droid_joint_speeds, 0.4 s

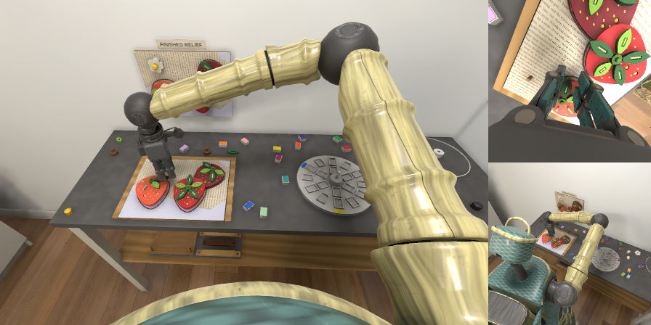R joints 105 11 72 100 102 73 -14, 648 172 68, 0 0 -100, -99 -17 0, 25. Torso joints 563. Base. Head -8 46. Camera 130 -11 612, 69 -10 -72, -14 -99 0

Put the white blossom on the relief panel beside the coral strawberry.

[0.07, 0.20, 0.00, 0.13, 0.03, 0.04, -0.09, 0.43, 0.000, 0.000, 0.000, 0.000, 0.00, 0.00]
